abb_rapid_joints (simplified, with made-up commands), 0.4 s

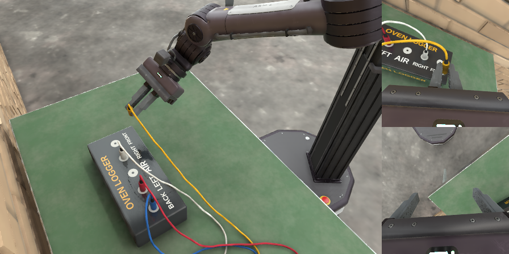R joints 145 -10 -133 96 -29 49 -158, 437 71 287, 0 0 -100, 0 100 0, 110. L joints 89 53 -111 89 -41 -49 -15, 668 382 156, 69 43 -59, 67 -69 28, 11. Torso joints 812. Camera 507 919 683, 3 -68 -74, -100 -4 0
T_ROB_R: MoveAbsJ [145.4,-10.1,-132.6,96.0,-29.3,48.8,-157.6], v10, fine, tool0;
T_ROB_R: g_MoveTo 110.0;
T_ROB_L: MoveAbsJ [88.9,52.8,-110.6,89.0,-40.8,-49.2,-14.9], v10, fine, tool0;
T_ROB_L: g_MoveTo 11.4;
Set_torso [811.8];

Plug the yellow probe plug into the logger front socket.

T_ROB_L: MoveAbsJ [88.8,42.7,-121.2,77.2,-33.2,-53.8,-24.8], v150, fine, tool0;
T_ROB_L: g_MoveTo 0.4;
